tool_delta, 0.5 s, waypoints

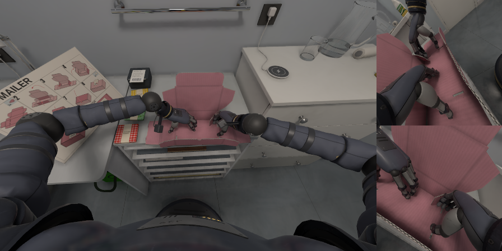R 136 544 369, -25 97 4, -14 -7 99, 50, tips 15 14 124, 21 78 125, 4 79 125, -12 80 122, -27 83 110. L -29 559 368, -1 100 5, -99 0 -14, 96, tips 16 12 123, 21 -104 125, 4 -106 125, -12 -107 121, -28 -103 103. Base. Camera 1355, 0 82 57, 100 0 0

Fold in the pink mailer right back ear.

R513526509501502507501t500500500i500501501m500500500r500500500l500500500 L500505511495501500500t500500500i500498499m498506502r500500500l500499499 B500500500
